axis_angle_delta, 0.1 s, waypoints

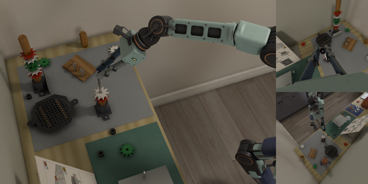R 771 113 1078, 63 34 -70, 47 -88 0, 22. Base. Camera 360 806 2111, 21 -52 -83, -93 -37 0

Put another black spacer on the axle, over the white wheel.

position: 1.4 -0.5 -0.3; rotation: 0.03 -0.45 -0.89 0.7; gripper: 1.5
